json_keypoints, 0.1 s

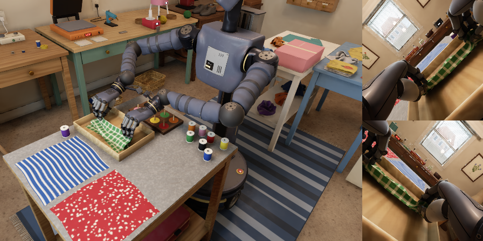R 637 -212 825, 49 5 -87, 85 22 49, 0, tips 16 45 122, 21 58 125, 4 54 124, -13 52 122, -27 54 109. L 621 -41 826, 50 3 -87, -86 16 -48, 0, tips 16 -46 121, 21 -58 125, 4 -56 124, -13 -53 122, -28 -55 109. Base. Camera 1101 669 1525, -61 -53 -59, -69 72 7
{"right": {"points": [578.5, -217.8, 929.8, 628.6, -214.0, 820.4, 645.5, -209.7, 830.1], "thumb": [16.3, 44.7, 121.6], "index": [21.1, 58.0, 124.9], "middle": [4.3, 54.4, 123.9], "ring": [-12.8, 51.9, 121.6], "little": [-27.1, 54.4, 109.4]}, "left": {"points": [561.6, -44.5, 930.1, 612.4, -39.0, 821.1, 629.6, -42.2, 830.8], "thumb": [15.8, -46.1, 121.3], "index": [21.1, -57.7, 124.6], "middle": [4.1, -55.5, 123.8], "ring": [-12.7, -53.3, 121.6], "little": [-28.0, -55.5, 109.4]}, "base": [0.0, 0.0, 0.000]}

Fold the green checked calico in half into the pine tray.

{"right": {"points": [577.9, -218.3, 930.5, 627.9, -214.5, 821.0, 644.8, -210.2, 830.7], "thumb": [17.5, 58.3, 115.8], "index": [19.8, 46.5, 120.6], "middle": [4.5, 51.2, 122.4], "ring": [-12.8, 51.8, 121.6], "little": [-27.2, 54.3, 109.4]}, "left": {"points": [561.0, -44.5, 930.9, 611.6, -39.2, 821.8, 628.8, -42.4, 831.4], "thumb": [17.1, -59.1, 115.3], "index": [20.3, -46.8, 120.5], "middle": [4.4, -52.7, 122.5], "ring": [-12.7, -53.8, 121.6], "little": [-27.9, -56.3, 109.4]}}
